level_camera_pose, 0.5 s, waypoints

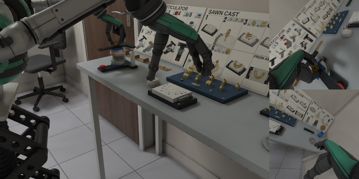R 83 200 557, 1 100 0, 97 -1 25, 96, tips 15 -12 123, 21 106 124, 4 106 125, -13 107 122, -28 104 102. L -103 296 1282, -1 100 -2, -100 -1 -9, 19, tips 14 -28 124, 24 -60 126, 5 -63 125, -10 -43 56, -22 -42 51. Base. Camera 428, -2 39 92, 100 5 0
R521550389501600500597499525096t500500500i500500500m500500500r500500500l500500500 L474574570499600498400499491019t500500500i500500500m500500500r500500500l500500500 B500500500

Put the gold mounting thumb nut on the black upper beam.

L474574571499600499438501578004t502484495i498508497m500507497r500501500l501501501
